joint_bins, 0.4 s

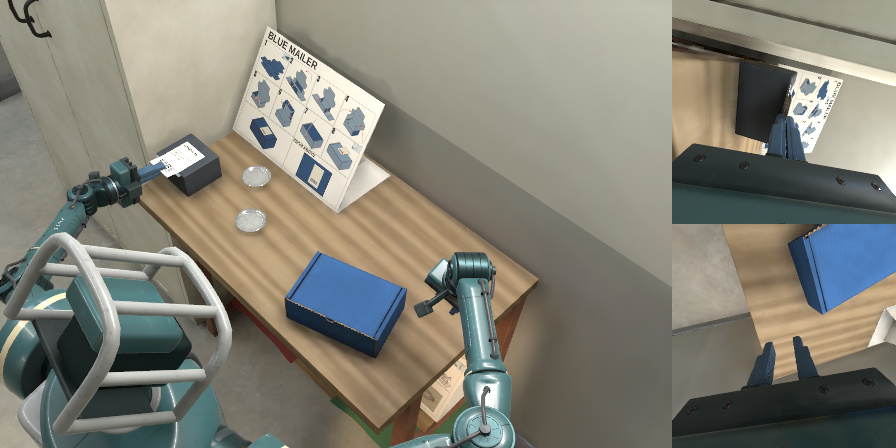R joints 96 42 -94 78 96 -72 42, 598 -216 177, 24 21 -95, 8 97 24, 26. L joints 21 53 -8 50 -40 37 -3, 591 584 81, 97 -19 -17, 16 -3 99, 0. Torso joints 352. Base. Camera -163 -496 1340, 52 38 -76, 58 -81 0

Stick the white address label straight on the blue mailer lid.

128 128 128 128 128 128 128 60 89 127 170 164 151 123 111 1 128 128 128 128
